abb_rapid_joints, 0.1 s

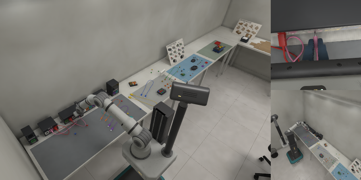R joints 78 62 77 -15 17 23, 196 -719 48, 1 -41 -91, -100 -3 0, 9. Torso joints 585. Base. Camera 617 432 1419, -54 -52 -66, -72 69 6
MoveAbsJ [78.0,62.0,77.2,-14.6,17.2,23.5], vmax, fine, tool0;
g_MoveTo 8.7;
Set_torso [584.9];
Set_base [0.0,0.0,0.0];

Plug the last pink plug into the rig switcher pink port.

MoveAbsJ [78.0,62.3,76.7,-14.8,16.8,23.0], vmax, fine, tool0;
g_MoveTo 0.0;
